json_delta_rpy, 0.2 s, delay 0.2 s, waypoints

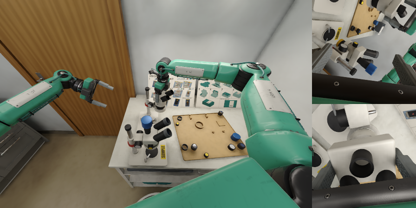R 647 -224 256, 3 3 -100, 67 -74 0, 98. L 647 95 326, -29 -81 -50, 9 -55 83, 110. Base. Camera 138 -26 691, 70 -22 -68, -30 -95 0

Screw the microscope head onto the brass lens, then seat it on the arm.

{"right": {"position": {"x": -0.5, "y": -0.7, "z": -1.4}, "grip": 0.77}, "left": {"position": {"x": -1.0, "y": -0.4, "z": 0.9}, "rotation": {"roll": 0.0, "pitch": -0.1, "yaw": 0.3}}}
